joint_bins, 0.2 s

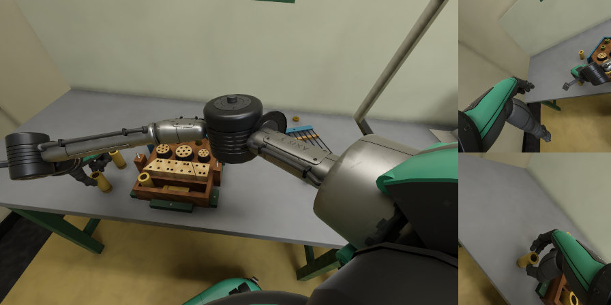R joints 82 -5 -91 70 40 -86 93, 532 134 75, 0 1 -100, 97 -24 0, 30, tips 15 26 124, 24 71 125, 6 71 125, -10 40 66, -21 39 59. L joints 107 85 -62 117 94 -91 24, 410 331 396, 0 0 -100, -99 16 0, 96, tips 15 12 123, 21 -106 124, 4 -106 125, -13 -107 122, -28 -104 102. Torso joints 272. Base. Head -28 43. Camera 114 -38 505, 58 -34 -74, -46 -88 4

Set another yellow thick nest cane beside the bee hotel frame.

128 128 128 128 128 128 128 68 128 127 129 128 126 129 128 126 129 128 128 129 128 128 129 128 128 128 128 128 128 128 255 128 128 128 128 128 128 128 128 128 128 128 128 128 128 128 128 128 128 128 128 128
